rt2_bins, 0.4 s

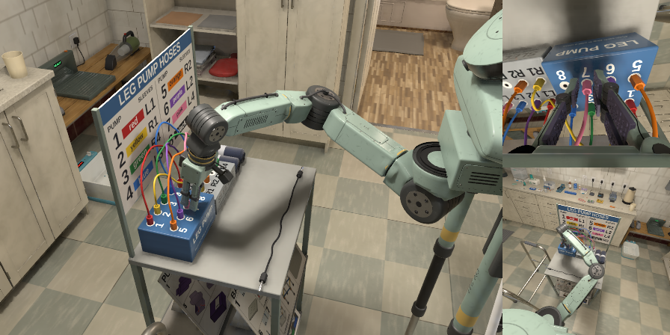R 802 65 121, 25 -7 -97, 24 97 -1, 21. Camera 479 859 858, 17 -78 -60, -98 -20 -1

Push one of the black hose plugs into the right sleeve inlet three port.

0 104 122 143 124 144 160 209
